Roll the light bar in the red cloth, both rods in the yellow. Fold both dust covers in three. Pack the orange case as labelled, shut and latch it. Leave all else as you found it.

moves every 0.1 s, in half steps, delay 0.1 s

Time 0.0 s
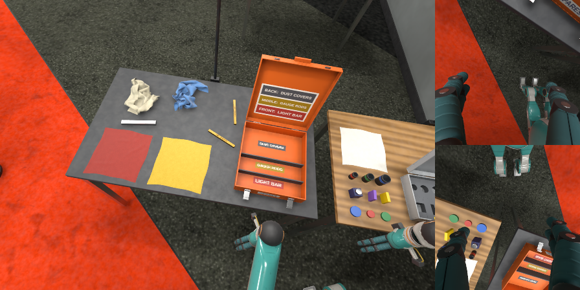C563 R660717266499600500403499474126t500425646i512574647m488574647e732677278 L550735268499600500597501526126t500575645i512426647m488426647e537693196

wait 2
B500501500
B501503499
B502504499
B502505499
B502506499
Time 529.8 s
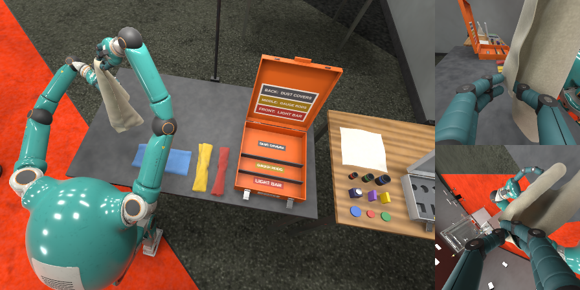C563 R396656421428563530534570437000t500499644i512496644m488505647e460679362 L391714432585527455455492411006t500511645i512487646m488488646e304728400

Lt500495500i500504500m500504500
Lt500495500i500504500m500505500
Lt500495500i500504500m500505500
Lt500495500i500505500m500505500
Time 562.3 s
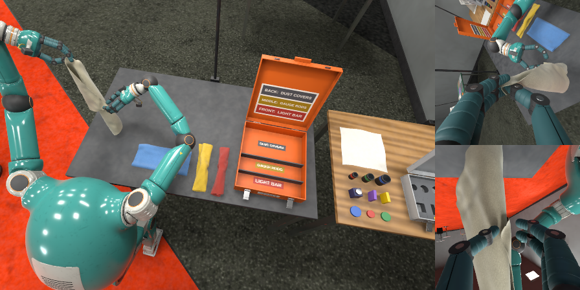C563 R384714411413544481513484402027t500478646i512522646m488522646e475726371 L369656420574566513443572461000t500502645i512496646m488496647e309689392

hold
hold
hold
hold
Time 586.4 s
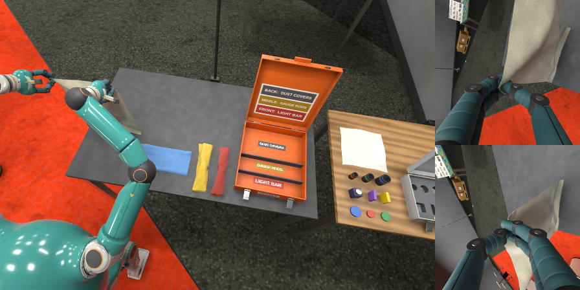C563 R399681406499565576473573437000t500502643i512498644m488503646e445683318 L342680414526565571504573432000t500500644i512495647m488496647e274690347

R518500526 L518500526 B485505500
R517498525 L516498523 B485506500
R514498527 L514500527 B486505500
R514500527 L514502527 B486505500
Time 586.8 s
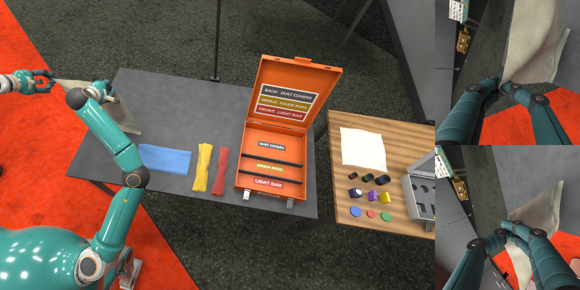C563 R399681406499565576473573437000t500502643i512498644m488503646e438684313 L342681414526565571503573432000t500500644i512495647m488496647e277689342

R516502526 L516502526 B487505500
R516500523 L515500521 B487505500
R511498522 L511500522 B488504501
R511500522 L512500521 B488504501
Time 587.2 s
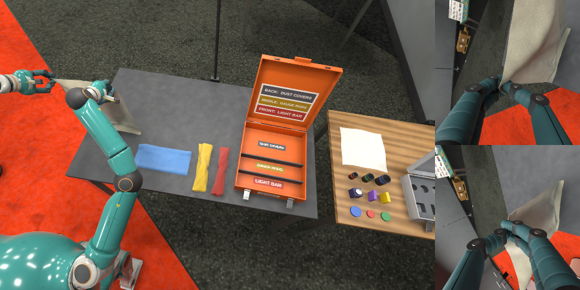C563 R399681406500565576473573437000t500502643i512498644m488503646e434685310 L342681414526565571503573432000t500500644i512495647m488496647e278689338

R512500521 L512500521 B489504500
R511500519 L512500521 B490504500
R510500517 L510500520 B490503500
R510500517 L510502517 B491503500
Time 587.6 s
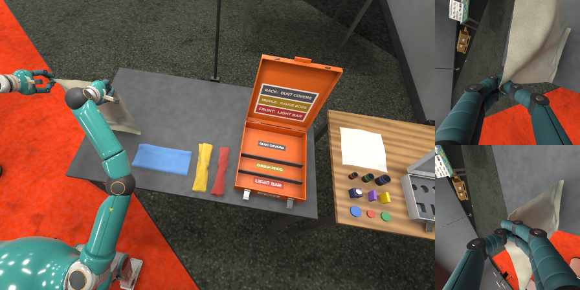C563 R399681406500565576473573437000t500502643i512498644m488503646e429685307 L342681414526565571504573432000t500500644i512495647m488496647e281688334

R509500515 L508500514 B492503500
R506500513 L508500514 B493503500
R506502513 L506502513 B493503500
R507500512 L508500509 B494502500
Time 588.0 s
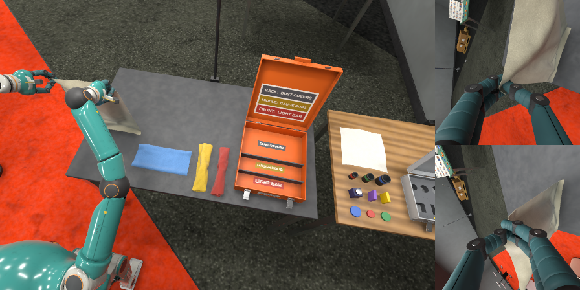C563 R399681406500565576473573437000t500502643i512498644m488503646e424685305 L342681414526565571504573432000t500500644i512495647m488496647e283688331

R505498509 L507498508 B495502500
R504498507 L505500509 B496501500
R504500507 L502500508500502500500 B496501500
R503500505 L503500505
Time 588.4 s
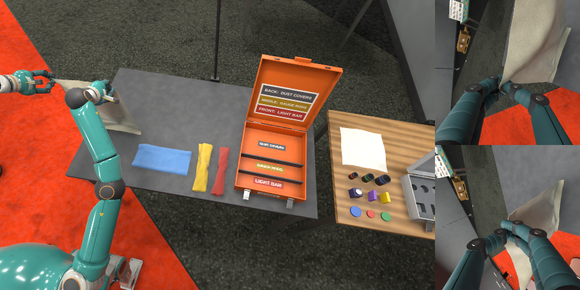C563 R399681406500565576473573437000t500502643i512498644m488503646e421685304 L342681414526565571504573432000t500500644i512495647m488496647e285687329

B498501500
R501500502 L502500503
hold
L500500500
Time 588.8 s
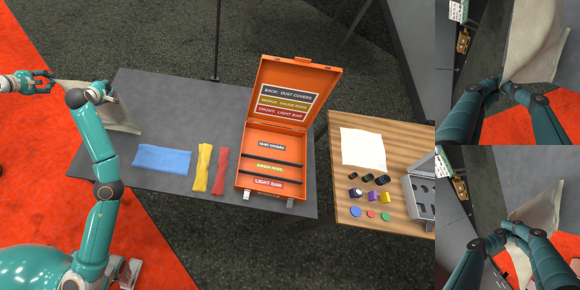C563 R399681406500565576473573437000t500502643i512498644m488503646e420685303 L342681414527565571503573432000t500500644i512495647m488496647e285687328

hold
hold
R500500500
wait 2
R500500500
R499502491 L500502493
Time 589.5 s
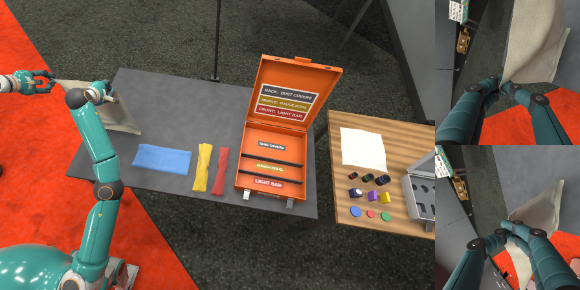C563 R399681406500565576473573437000t500502643i512498644m488503646e420685303 L342681414527565571503573432000t500500644i512495647m488496647e285687328

R498508478 L498508478
R501512467 L498512466
R499514463498500501500 L497514464
R497514464 L497516464
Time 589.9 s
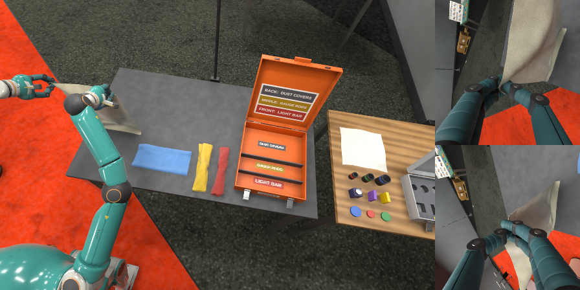C563 R399683401500565576473573437000t500502643i512498644m488503646e426686301 L342683409527565571503573432000t500500644i512495647m488496647e280689329

R495516465498500501500 L495516465497500499500t500474482
R495518465 L494516466496500500500
R495518465496500500500 L494518466
R495520465 L495520465
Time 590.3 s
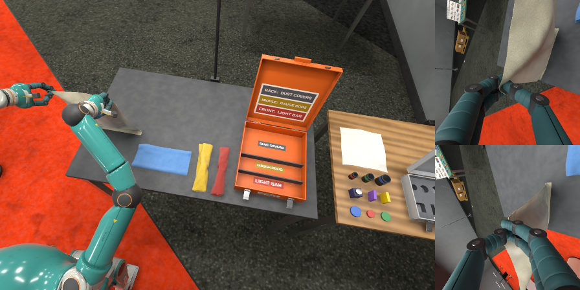C563 R398686394500566575473572437000t500502643i512498644m488503646e434688299 L341686401527566570503572431000t500500644i512495647m488496647e273691329

R494522464496498500500 L493522465496500500500
R494524464496498500500 L494524464494502501500
R494524464496500500500 L494524464494502501500
R494528466494500501500 L494526466494500501500
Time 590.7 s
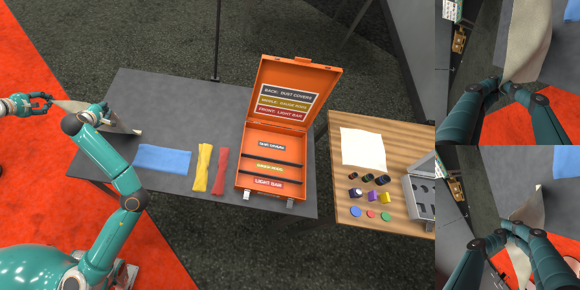C563 R397691386499568573473570434000t500502643i512498644m488503646e440690296 L339691393527568568502570429000t500500644i512495647m488496647e267693329

R493528469494498501500e523504484 L495526468494500501500
R496528470494498501500 L495528468494502501500
R496528470494498501500 L496528470494502501500
R494530471494498501500 L494530471494502501500
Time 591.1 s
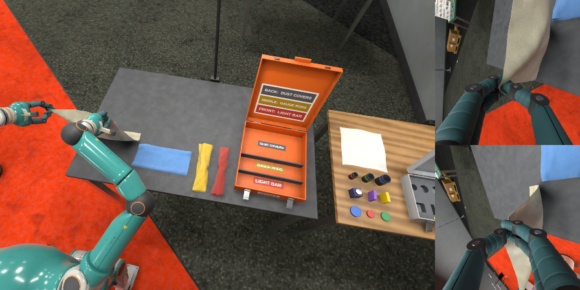C563 R395698378497571570473567431000t500502643i512498644m488503646e446692293 L338698386527571565501567426000t500500644i512495647m488496647e261696328

R494530471494498501500 L494530471493502500500
R494528471494500501500 L495530473493502500500
R494528471493500500500 L495528473494500501500
R495528473493498500500 L497528472494500501500
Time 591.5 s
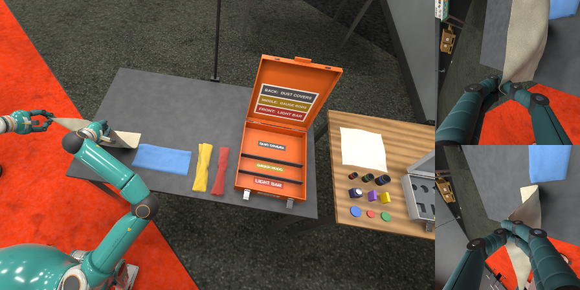C563 R394704372496573568473564428000t500502643i512498644m488503646e449694291 L337704380527574562500564423000t500500644i512495647m488495647e258698328

R496528474494498501500 L495528473494502501500
R496528474 L494528475494502501500
R496528474496500500500 L494526475
R497526476494500501500 L496526474496500500500
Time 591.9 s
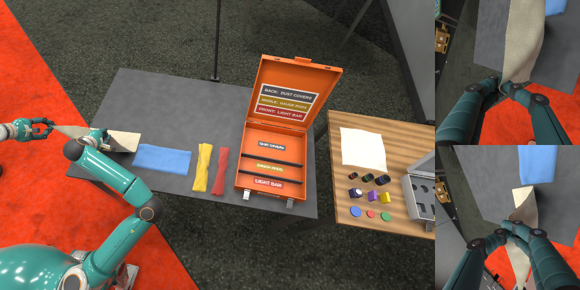C563 R393710367495576565473562426000t500502643i512498644m488503646e452696289 L336710374527576559499561421000t500500644i512495647m488496647e255700327

R494526475494500501500 L496526474494500501500
R494526475496498500500 L496526474494502501500
R496526474496498500500 L496526474494502501500
R498520480496500500500 L498520480
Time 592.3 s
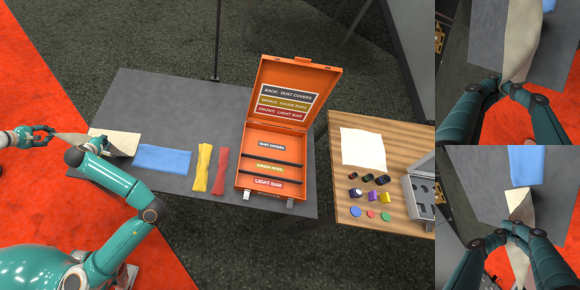C563 R392716361494578562474559424000t500502643i512498644m488503646e454698288 L335716369527578556498559419000t500500644i512495647m488495647e252702327

hold
R499502498
hold
R500500500 L500500500
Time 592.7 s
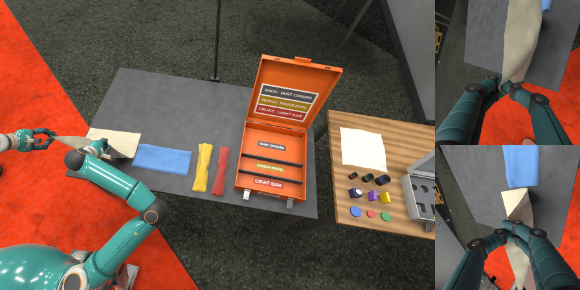C563 R392718359494579561473558423000t500502643i512498644m488503646e455698287 L335718367527579555498557418000t500500644i512494647m488496647e251703327

hold
hold
hold
hold
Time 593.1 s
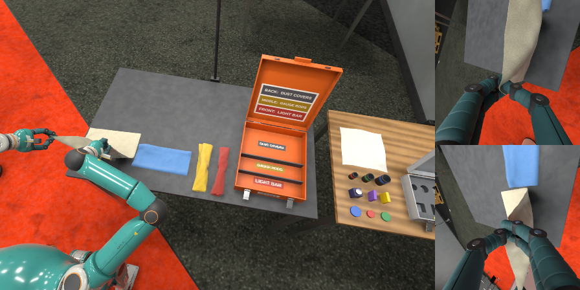C563 R392718359494579561473558423000t500502643i512498644m488503646e455698287 L335718367527579555498557418000t500500644i512494647m488496647e251703327

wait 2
R497502483497498499500 L497500490
R496502467496498500500 L495502480496502500500
R497500460496500500500 L494502475
R495502461494500501500e510492485 L495504477496502500500
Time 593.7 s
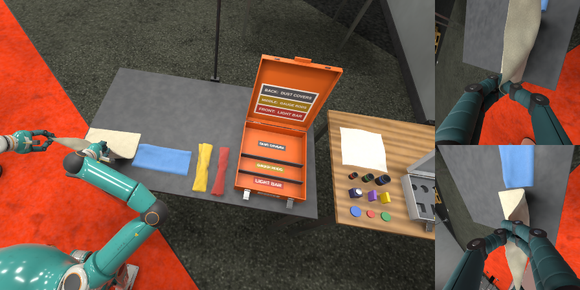C563 R391718355493580560474556422000t500502643i512498644m488503646e456698286 L334718364527580553497556417000t500500644i512494647m488496647e250703326

R493506462494498501500e510492485 L495506477494500501500
R496510463494498501500 L494510475494500501500
R497516464494498501500 L495514473494502501500
R495520468491498501500 L495520473491502501500
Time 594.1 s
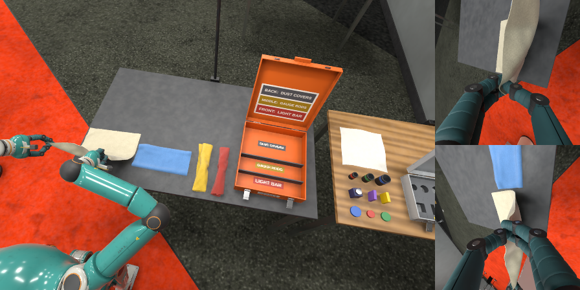C563 R390720345492583556474552419000t500502643i512498644m488503646e459697283 L333720358527582550496553415000t500500644i512495647m488496647e248703325

R496522470491500501500 L495524473491502501500
R497526472492500502500 L495526473491502501500
R497528472492498502500 L494528471492502502500
R494528471491498501500 L494528471492502502500
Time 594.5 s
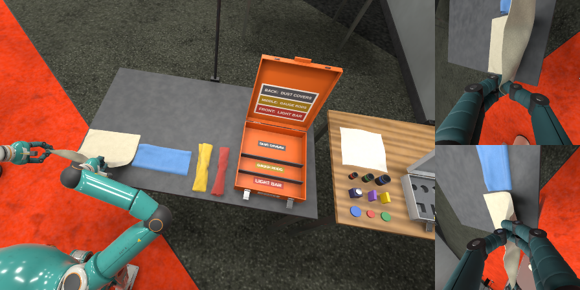C563 R389726339490586551474547416000t500502643i512498644m488503646e461699281 L331726352527585544494547412000t500500644i512494647m488495647e246704325

R495528473491498501500 L495528473491502501500
R495528473491498501500 L494528475491502501500
R496528474492498502500 L494528475491502501500
R497528476492498502500 L494528475492502502500
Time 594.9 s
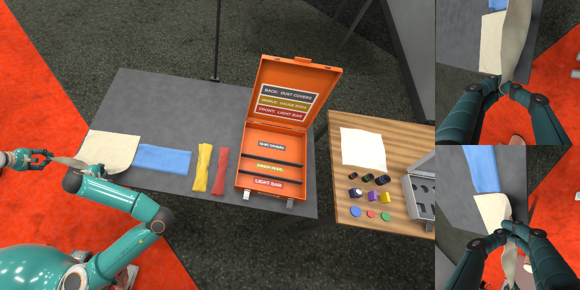C563 R388732333489588546475542413000t500502643i512497644m488503646e462700280 L330732346527588539493542410000t500500644i512495647m488495647e244707324

R498528478491498501500 L495528477492502502500
R497530479491498501500 L495528477491500501500
R497530479492498502500 L497528479491500501500
R497528479492498502500e506504491 L497528479492502502500
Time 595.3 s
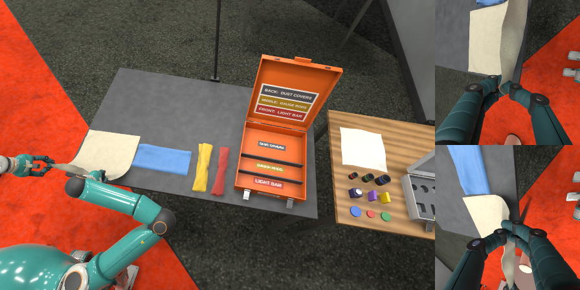C563 R387738328487591540476537410000t500502643i512497644m488503646e463702279 L329738341526591533492537407000t500500644i512495647m488495647e243709324

R498528478491498501500e505502492 L497530479492502502500e491504496
R495530477491498501500 L495532477491502501500
R497532479492498502500 L495532480491502501500
R497534479489498502500 L497534479491502501500
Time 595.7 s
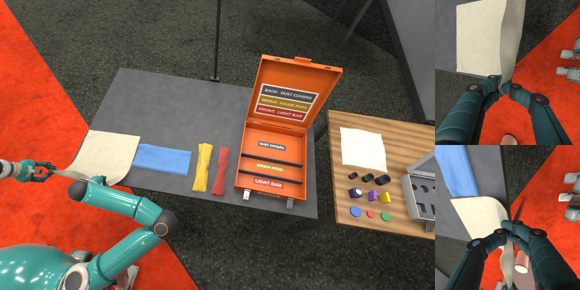C563 R387745323486593535477531408000t500502643i512498644m488503646e465704278 L328745336525593527490531405000t500500644i512495647m488495647e241710323

R498534480489498502500 L498534480491502501500
R495536480491498501500 L495536480489502502500
R497536479491498501500 L495536480490502503500
R496534481492498502500 L498534480492502502500
